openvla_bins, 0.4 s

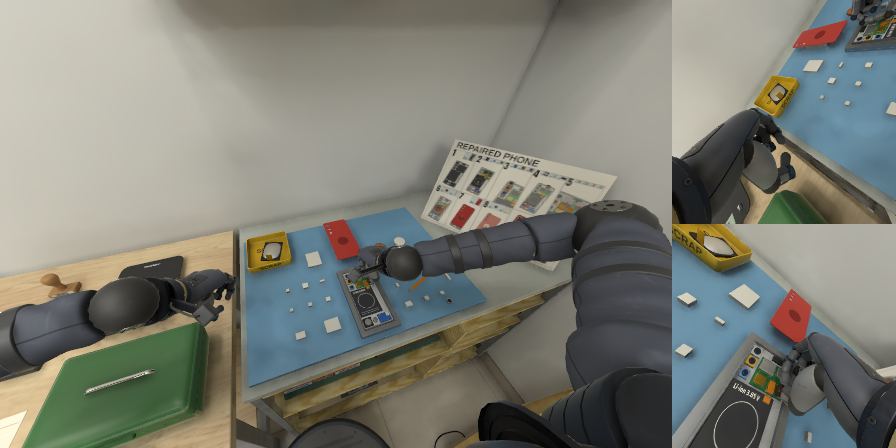R 87 149 660, -2 70 71, -32 -68 66, 0, tips 17 39 104, 20 50 106, 6 44 71, -10 41 63, -21 39 57. L -258 187 519, 0 73 68, -20 67 -72, 6, tips 18 -32 106, 18 -61 108, 7 -43 74, -10 -40 66, -21 -39 59. Base. Camera 1459, 0 -74 -68

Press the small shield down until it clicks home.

128 119 120 128 128 128 0 127 127 128 127 131 129 128 127 127 127 128 127 129 129 127 128 128 128 128 128 128 16 128 128 128 128 128 128 128 128 128 128 128 128 128 128 128 128 128 128
